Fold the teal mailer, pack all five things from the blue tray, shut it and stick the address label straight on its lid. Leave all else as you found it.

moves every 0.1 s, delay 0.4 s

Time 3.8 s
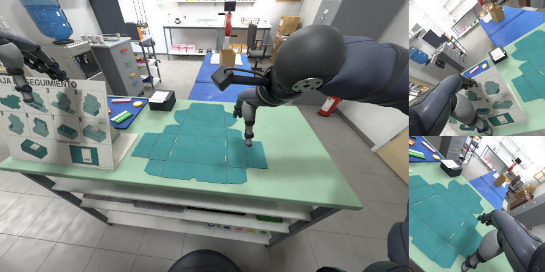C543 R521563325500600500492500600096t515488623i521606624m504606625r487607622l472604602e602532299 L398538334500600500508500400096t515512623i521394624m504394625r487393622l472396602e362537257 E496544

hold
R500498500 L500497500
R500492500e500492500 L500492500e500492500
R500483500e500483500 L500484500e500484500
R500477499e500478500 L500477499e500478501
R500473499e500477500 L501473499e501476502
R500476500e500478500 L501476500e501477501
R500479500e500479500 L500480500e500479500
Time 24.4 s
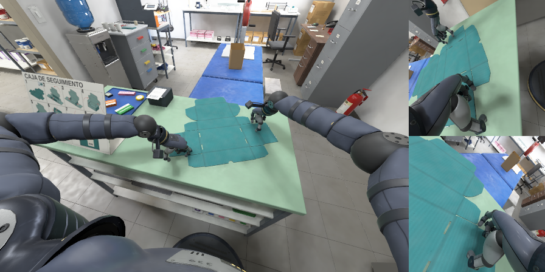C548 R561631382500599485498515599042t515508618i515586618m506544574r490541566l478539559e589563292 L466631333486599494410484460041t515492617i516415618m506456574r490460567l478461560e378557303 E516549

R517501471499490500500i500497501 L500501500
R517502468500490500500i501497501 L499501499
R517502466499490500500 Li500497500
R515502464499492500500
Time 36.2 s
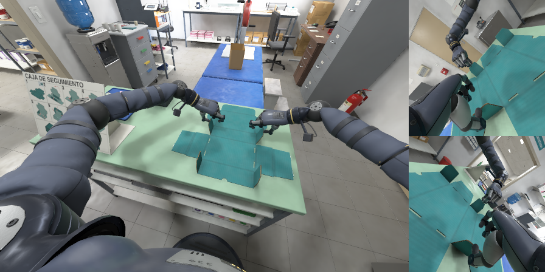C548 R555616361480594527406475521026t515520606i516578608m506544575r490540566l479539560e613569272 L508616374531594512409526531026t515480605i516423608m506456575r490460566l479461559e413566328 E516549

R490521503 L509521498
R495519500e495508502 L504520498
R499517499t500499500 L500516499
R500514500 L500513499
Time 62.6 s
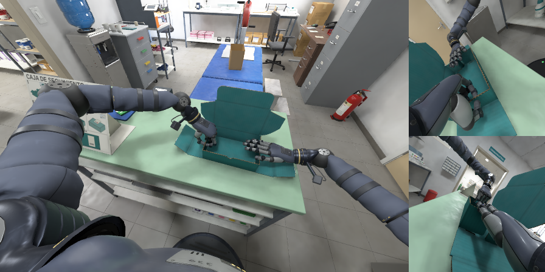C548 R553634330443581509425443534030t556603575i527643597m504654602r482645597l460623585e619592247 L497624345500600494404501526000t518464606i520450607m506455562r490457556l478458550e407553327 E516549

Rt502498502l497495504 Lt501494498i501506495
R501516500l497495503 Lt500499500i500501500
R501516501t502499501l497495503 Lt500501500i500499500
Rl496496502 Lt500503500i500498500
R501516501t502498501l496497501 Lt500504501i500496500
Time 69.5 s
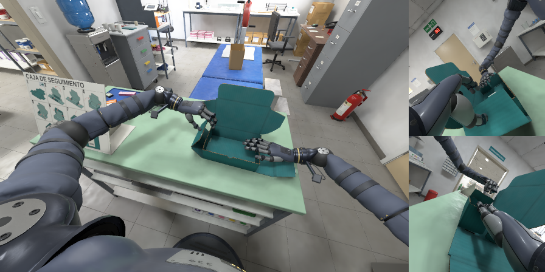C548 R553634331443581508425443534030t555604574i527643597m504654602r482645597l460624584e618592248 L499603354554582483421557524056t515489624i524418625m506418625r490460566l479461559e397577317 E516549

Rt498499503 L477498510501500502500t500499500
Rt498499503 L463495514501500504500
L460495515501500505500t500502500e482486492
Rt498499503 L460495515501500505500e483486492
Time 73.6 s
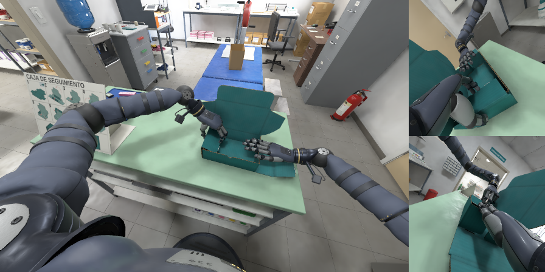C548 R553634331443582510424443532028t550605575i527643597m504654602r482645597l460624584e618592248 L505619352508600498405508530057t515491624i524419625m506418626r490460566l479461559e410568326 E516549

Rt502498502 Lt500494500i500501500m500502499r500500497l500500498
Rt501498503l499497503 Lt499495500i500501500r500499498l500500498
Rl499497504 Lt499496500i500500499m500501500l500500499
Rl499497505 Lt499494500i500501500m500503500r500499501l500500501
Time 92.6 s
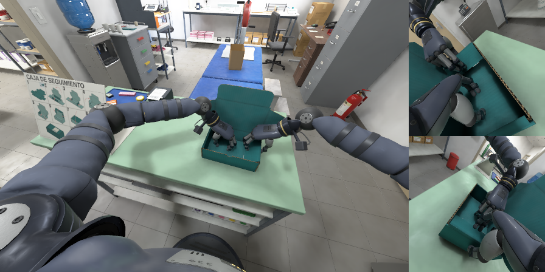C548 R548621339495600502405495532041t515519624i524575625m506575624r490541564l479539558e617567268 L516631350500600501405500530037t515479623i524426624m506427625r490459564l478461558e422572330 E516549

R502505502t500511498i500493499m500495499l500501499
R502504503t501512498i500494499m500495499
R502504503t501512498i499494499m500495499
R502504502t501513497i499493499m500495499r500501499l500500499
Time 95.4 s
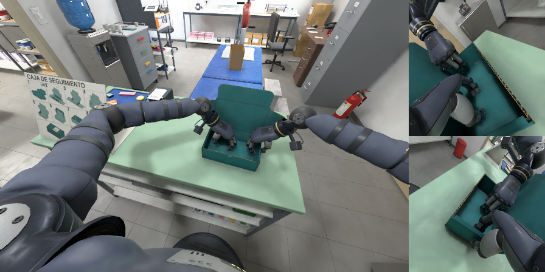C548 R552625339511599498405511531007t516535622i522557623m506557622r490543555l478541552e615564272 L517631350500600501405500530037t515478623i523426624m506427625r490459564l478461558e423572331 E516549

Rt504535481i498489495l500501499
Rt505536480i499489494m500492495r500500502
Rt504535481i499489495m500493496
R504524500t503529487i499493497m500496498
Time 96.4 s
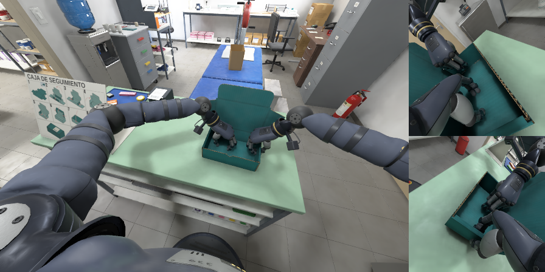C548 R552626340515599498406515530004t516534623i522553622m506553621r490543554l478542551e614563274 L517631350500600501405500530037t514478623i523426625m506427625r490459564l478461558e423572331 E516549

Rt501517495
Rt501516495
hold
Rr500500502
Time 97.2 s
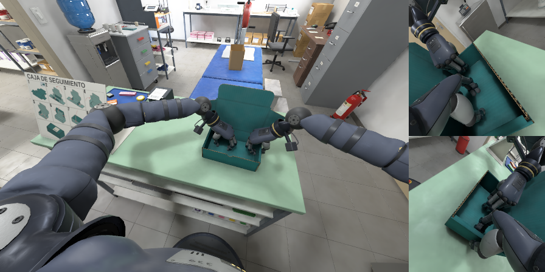C548 R552627340516599499406516530008t516532623i522554623m506556622r490543552l478542551e614564274 L517631350500600501405500530037t514478623i523425625m506426625r490459564l478461558e423572331 E516549

R505500500500501508500t500479500i500517499r500498513l501499504 L495511502
R504501501499501506500r500499510l501499503 L495501502500501503500
R503501501499501503500t500498500r500499507 L495485503t500503501m500499501r500500502l500500501
R502499501r500500507 L496467503500500501500m500499500e494480502
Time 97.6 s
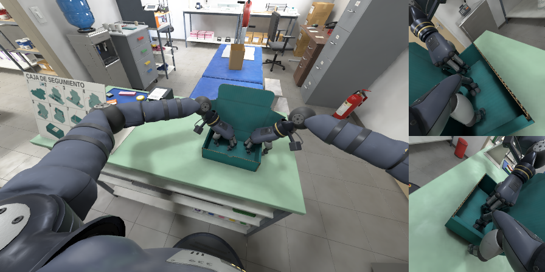C548 R552625338510599498405510530052t515515625i524582627m506581626r490542557l478540555e615564272 L517630350500600501405500530037t515478623i523426625m507427625r490459564l478461558e423571330 E516549

R501491500499500502500 L497452502500500499500t500501500e495475503
R501481500r500501504 L496446501l501500501e492474501
R500472500500500502500r500500499 L490445498499500499500e488474499
R500468499501500502500 L484446495
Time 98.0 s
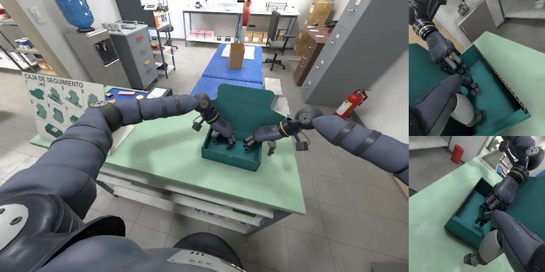C548 R552623337504600499405504531077t515500625i524593625m506593625r490539566l479539559e617565267 L514625349498600501405498531041t515481624i524425625m507425626r490459565l478461559e421570329 E516549

R508467490500501502500r500500498e509485489 L478448493499497500500
R519468478r500500498e517483475 L475451491500493500500
R530471471500506500500r500500498 L479456490500486500500
R537473468500513500500 L485461491500478500500
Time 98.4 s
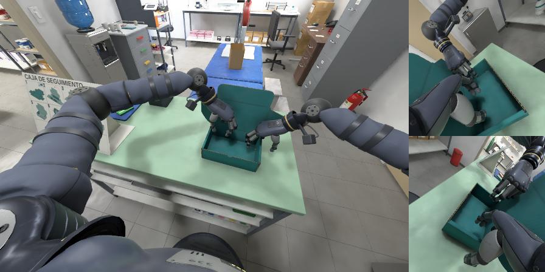C548 R552614337501600499405502531077t515501624i524593625m506593625r490540569l479539559e617562267 L511602349500600500405500531041t515482624i524425625m507425625r490459566l479461560e417558330 E516549

R541476469499520500500 L490468492499475500500
R544479471498524499500 L493473494499476500500
R545480472498525499500 L495479496500480500500
R545481471499526499500 L496484496500485500500
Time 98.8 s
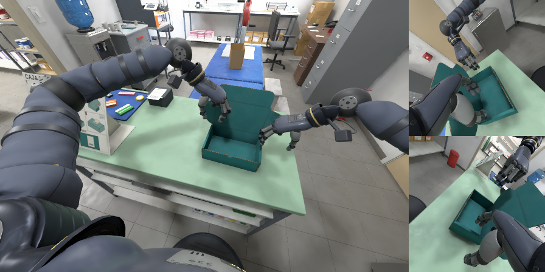C548 R562600328501600500407501538077t515501624i524593625m506593625r490540567l479539559e624556257 L502581345500600500401500515042t515482624i524425625m507425625r490459566l479461560e407549325 E516549

R546481471499526499500 L497491497500491500500
R546480472499526499500
R545480472498526499500
R545480472498525500500
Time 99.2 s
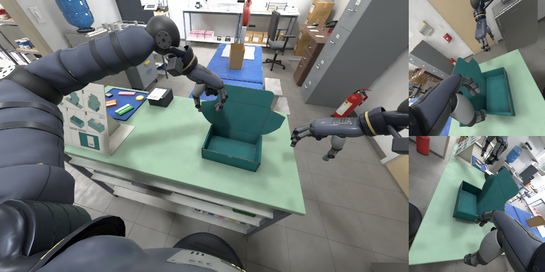C548 R581590315501600498427502568077t515501624i524593625m506593625r490540567l479539559e632552233 L499570343500600500402500482042t515482624i524425625m507425625r490459566l479461560e400542321 E516549

R545480472499525499500
R545480471499526499500
R543481472499525499500
R540483475498522499500
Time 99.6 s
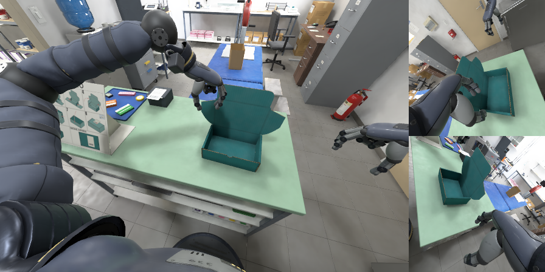C548 R602581302500600496459503591077t515501624i524593625m506593625r490540567l479539559e632551210 L498569342500600500403500476042t515482624i524425625m507425625r490459566l479461560e399540320 E516549

R533486480498518499500e497504488
R525489485499514499500e497505493 Le499497499
R514493492499509499500
hold
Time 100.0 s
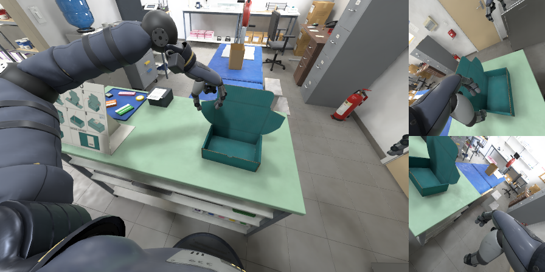C548 R621573289499600496497504600077t515501624i524593625m506593625r490540567l479539559e629552195 L498569343500600500403500476042t515482624i524425625m507425625r490459566l479461560e399540320 E516549

R500501500
hold
hold
hold
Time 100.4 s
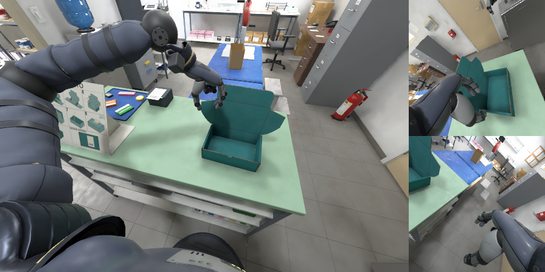C548 R630568284499600494515506599077t515501624i524593625m506593625r490540567l479539559e628553191 L498569342500600500403500477042t515482624i524425625m507425625r490459566l479461560e399539320 E516549

R500500499
R500499498 L499499499
R499499498 L499499498
R499499499
hold
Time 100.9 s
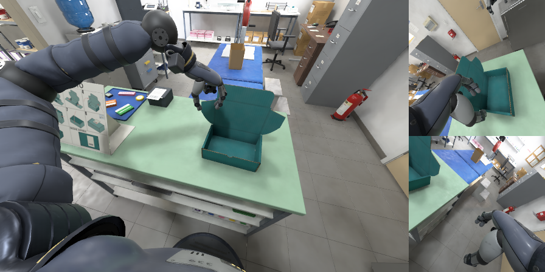C548 R630568284500600494515506599077t515501624i524593625m506593625r490540567l479539559e628553191 L498569342500600500403500476042t515482624i524425625m507425625r490459566l479461560e399539320 E516549

hold
hold
R500497500e500497499 L500497500e501497501
R500489500e500490499 L500489500e500489500
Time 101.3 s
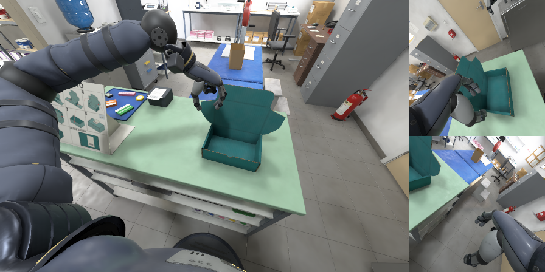C548 R630568283500600494515506599077t515501624i524593625m506593625r490540567l479539559e628553190 L498568342500600500403500476042t515482624i524425625m507425625r490459566l479461560e399539320 E516549

R500481499e500482499 L500481500e501481500
R500477499e500479500 L500476500e501478500
R500474500e501479502 L500474500e502478501
R500477500e500479501 L500477500e501478501
R500481500e499479498 L500482500e500479500
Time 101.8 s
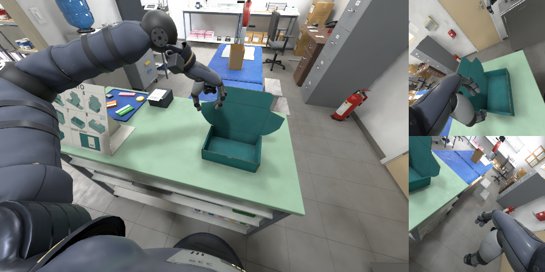C548 R630568283500600494515506599077t515501624i524593625m506593625r490540567l479539559e628553190 L498568342500600500403500476042t515482624i524425625m507425625r490459566l479461560e399539320 E516549

R500488500e499482496 L499488499e500484500
Le500493500
hold
hold
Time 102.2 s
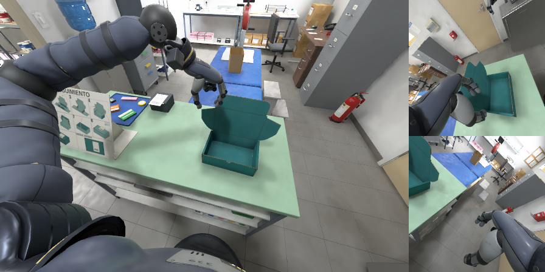C548 R630567283500600494515506599077t515501624i524593625m506593625r490540567l479539559e628553191 L498567342500600500403500476042t515482624i524425625m507425625r490459566l479461560e399539320 E516549

hold
hold
L500499500 B500500501
B500500505
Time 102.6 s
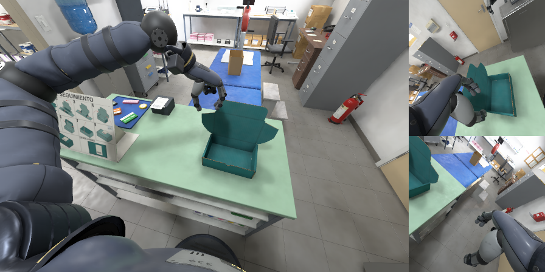C548 R630569283500600494515506599077t515501624i524593625m506593625r490540567l479539559e628553190 L498569342500600500403500477042t515482624i524425625m507425625r490459566l479461560e399539320 E516549

B500500512
B500500520
B500500527
R498500501 L498500500 B500500533
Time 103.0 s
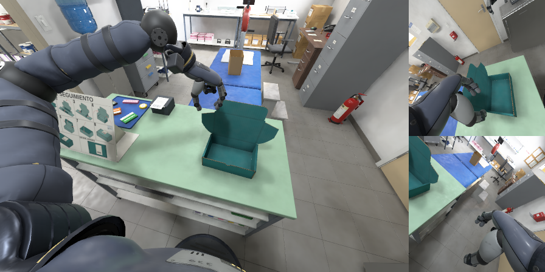C548 R630568283500600494515506599077t515501624i524593625m506593625r490540567l479539559e628553190 L498568342500600500403500476042t515482624i524425625m507425625r490459566l479461560e399539320 E516549

B500500539
L499500500 B500500545
B500500551
R500499501 B500500557
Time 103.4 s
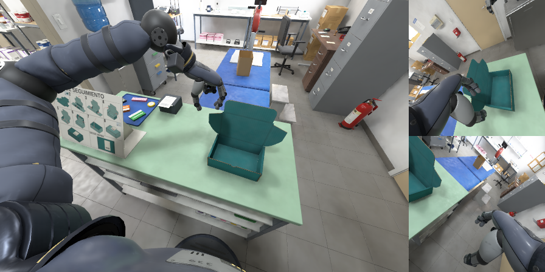C548 R630568283499600494515506599077t515501624i524593625m506593625r490540567l479539559e627553189 L498568342500600500403500476042t515482624i524425625m507425625r490459566l479461560e400539321 E516549

R499499501 L499500500 B500500562
B500500566
B500500570
L499500500500499500500 B500500573
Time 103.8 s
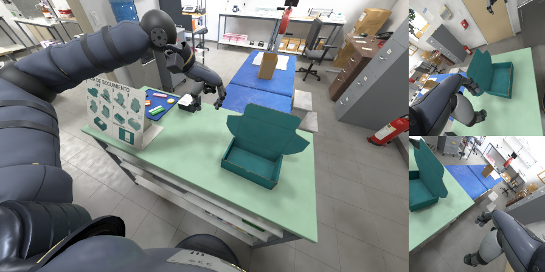C548 R630568283499600494515506599077t515501624i524593625m506593625r490540567l479539559e627553187 L498568342500600500403500476042t515482624i524425625m507425625r490459566l479461560e401539322 E516549

B500500576
B500500579
R499500500501499500500 B500500582
B500500583
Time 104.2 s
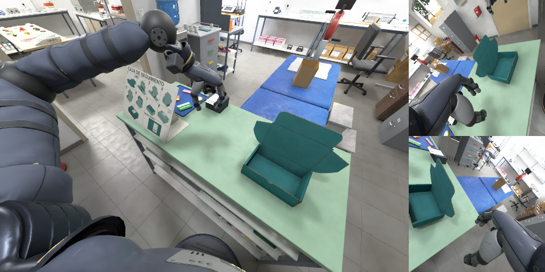C548 R630568283499600494515506599077t515501624i524593625m506593625r490540567l479539559e627553187 L497568342500600500403500476042t515482624i524425625m507425625r490459566l479461560e401539322 E516549

R500500500500500500500 B500500583
B500500583
B500500583
B500500582
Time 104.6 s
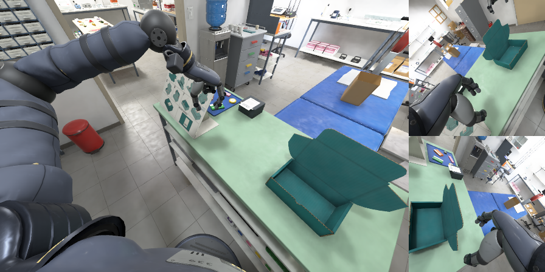C548 R630568284499600495514505599077t515501624i524593625m506593625r490540567l479539559e627553186 L497569342500600500403500476042t515482624i524425625m507425625r490459566l479461560e401539323 E516549

B500500580
B500500578
B500500575
B500500572
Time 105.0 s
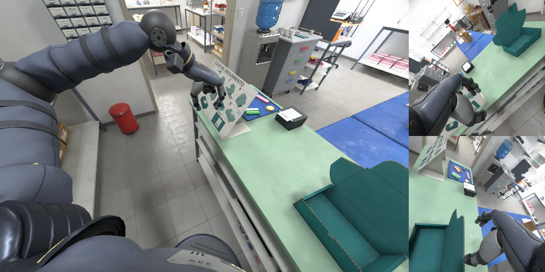C548 R630568284499600494514506599077t515501624i524593625m506593625r490540567l479539559e627553186 L497569342500600500403500476042t515482624i524425625m507425625r490459566l479461560e401539322 E516549

B500500568
B500500563
B500500558
R500499499 B500500553
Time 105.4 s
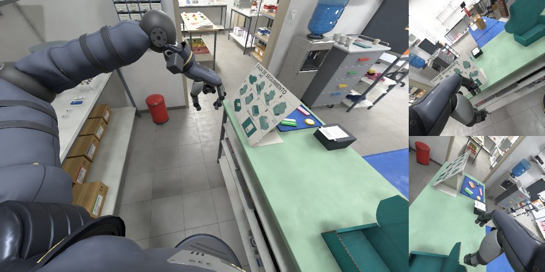C548 R630568284499600494514506599077t515501624i524593625m506593625r490540567l479539559e627553187 L497569342500600500403500476042t515482624i524425625m507425625r490459566l479461560e401539322 E516549

B500500548
R500500499 B500500541
L501500499 B500500535
R501500499 B500500528
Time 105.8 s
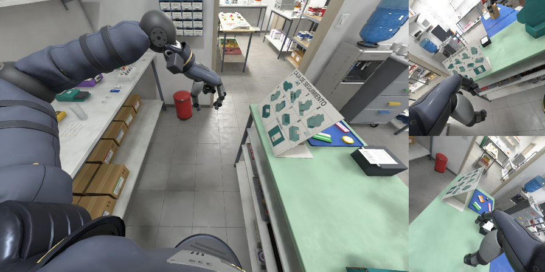C548 R630568284499600494514506599077t515501624i524593625m506593625r490540567l479539559e627553188 L497569342500600500403500476042t515482624i524425625m507425625r490459566l479461560e400539321 E516549

R501500499 B500500522
L501499500 B500500515
R500500499 L501499500500501501500 B500500508
B503500502
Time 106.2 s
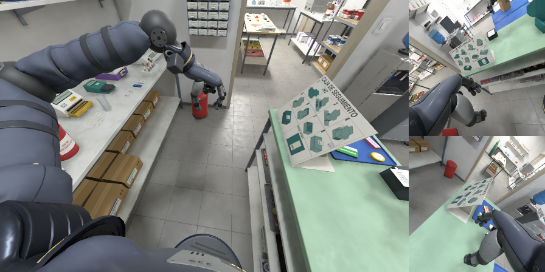C548 R630568283499600494514506599077t515501624i524593625m506593625r490540567l479539559e627553189 L498569342500600500403500476042t515482624i524425625m507425625r490459566l479461560e400539321 E516549

R501500499 L501500500500500500500 B510500499
B521500499
B533500499
B543500499
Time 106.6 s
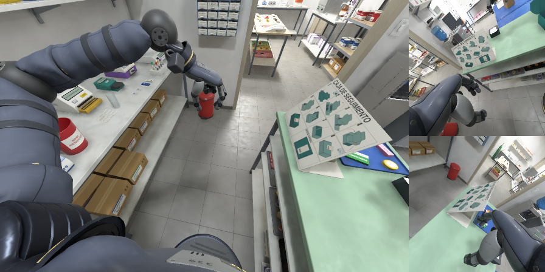C548 R630568283500600494514506599077t515501624i524593625m506593625r490540567l479539559e628553190 L498568342500600500403500476042t515482624i524425625m507425625r490459566l479461560e399539320 E516549

B551500499
B558500499
L500500500 B562500499
B565500499
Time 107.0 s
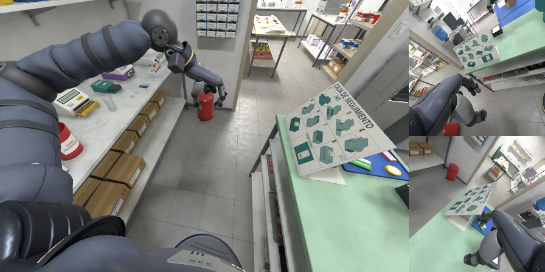C548 R630568283500600495514505599077t515501624i524593625m506593625r490540567l479539559e627553189 L498568342500600501403500476042t515482624i524425625m507425625r490459566l479461560e398539319 E516549

B565500499
B563500499
B560500500
B554500500
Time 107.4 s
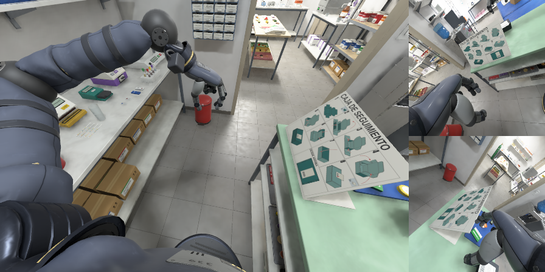C548 R630568283499600495514506599077t515501624i524593625m506593625r490540567l479539559e627553187 L498568342500600500403500476042t515482624i524425625m507425625r490459566l479461560e398539317 E516549

B546500499
B537500499
B527500500
B515500500
